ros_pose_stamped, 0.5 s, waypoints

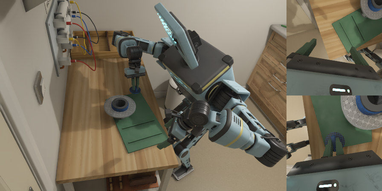R 390 -134 899, 6 29 -95, 99 -14 2, 11. L 487 279 983, 32 -38 -87, -76 -65 0, 110. Base. Camera 905 688 1701, -43 -61 -66, -86 51 9
right_pose: {position: {x: 0.3903, y: -0.1343, z: 0.8994}, orientation: {x: -0.744, y: -0.651, z: -0.120, w: 0.092}}
right_gripper: {position: 0.0107}
left_pose: {position: {x: 0.4874, y: 0.2789, z: 0.9829}, orientation: {x: 0.878, y: -0.403, z: 0.234, w: 0.108}}
left_gripper: {position: 0.1098}
base: {forward: 0.0000, left: 0.0000, turn_left: 0.000}

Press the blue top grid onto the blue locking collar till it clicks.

right_pose: {position: {x: 0.4633, y: -0.0897, z: 0.9435}, orientation: {x: -0.744, y: -0.651, z: -0.118, w: 0.093}}
right_gripper: {position: 0.0000}
left_pose: {position: {x: 0.4875, y: 0.2791, z: 0.9820}, orientation: {x: 0.878, y: -0.402, z: 0.234, w: 0.109}}
base: {forward: -0.0001, left: 0.0001, turn_left: 0.000}
